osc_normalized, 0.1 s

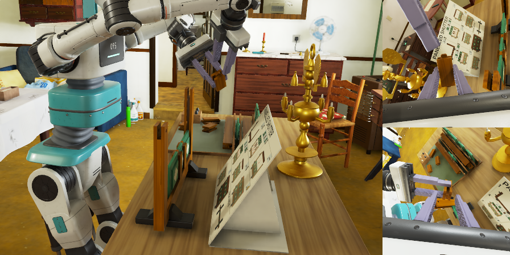R 535 -64 374, -23 59 -77, 67 -48 -57, 48. L 520 -16 317, 67 -48 -57, -74 -44 -51, 35. Base. Camera 725 -1309 546, -21 93 -29, 97 23 3

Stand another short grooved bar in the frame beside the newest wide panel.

[-0.004, 0.013, -0.015, 0.000, 0.000, 0.000, 0.25, 0.002, -0.001, -0.004, 0.000, 0.000, 0.000, 0.99, 0.000, 0.000, 0.000]
